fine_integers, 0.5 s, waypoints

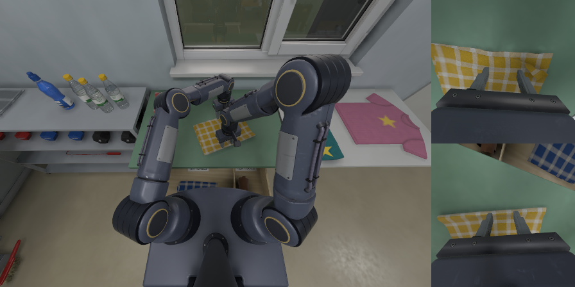R 410 -58 833, 1 0 -100, -41 91 0, 44. L 614 -43 818, 0 0 -100, 40 -91 0, 60. Base. Head 0 60. Camera 40 0 1482, 50 0 -87, 0 -100 0
40997,-5826,83315,-6480,30628,38,4415,61432,-4329,81836,30697,6493,51,5966,0,0,0,3,10504

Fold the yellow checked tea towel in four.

43773,-8071,80413,-6321,30299,76,4415,61435,-4317,81829,30697,6494,49,5966,-21,-3,-1,3,10501
